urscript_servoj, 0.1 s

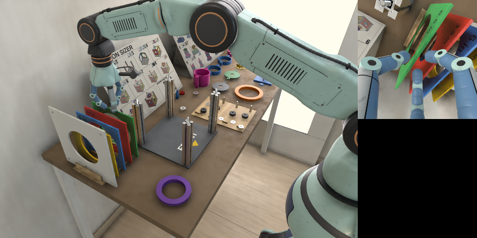R joints -5 54 45 -1 74 -84, 662 58 203, 0 0 -100, 2 100 0, 27, tips 0 -22 147, 19 11 147, -19 11 146. Torso joints 280. Base. Camera 101 562 690, 41 -68 -60, -86 -51 0
servoj([-0.0859, 0.9358, 0.7823, -0.0115, 1.2927, -1.4620])
rq_move(206)
set_thumb([0.000, -0.022, 0.147])
set_index([0.019, 0.011, 0.147])
set_middle([-0.019, 0.011, 0.146])
set_torso([0.280])
set_base([0.000, 0.000, 0.0000])

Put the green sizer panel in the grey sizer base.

servoj([-0.0836, 0.9427, 0.8089, -0.0113, 1.2570, -1.4638])
set_middle([-0.019, 0.011, 0.147])
set_base([0.000, 0.000, -0.0003])
